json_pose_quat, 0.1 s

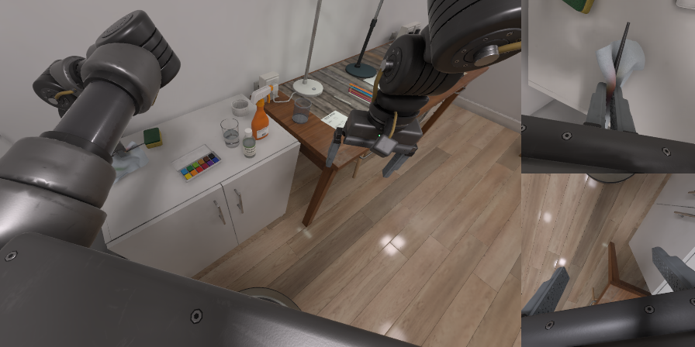R 441 -121 287, 0 0 -100, 0 100 0, 110. L 467 607 117, 19 26 -95, -55 -77 -32, 8. Base. Camera 122 18 618, 59 15 -79, 24 -97 0
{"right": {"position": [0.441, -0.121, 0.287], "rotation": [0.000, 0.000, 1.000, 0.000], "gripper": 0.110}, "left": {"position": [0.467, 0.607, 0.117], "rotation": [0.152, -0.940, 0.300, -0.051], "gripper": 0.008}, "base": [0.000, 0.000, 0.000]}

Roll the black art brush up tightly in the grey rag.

{"left": {"position": [0.454, 0.588, 0.095], "rotation": [0.134, -0.942, 0.304, -0.045], "gripper": 0.006}, "base": [0.000, 0.000, 0.001]}
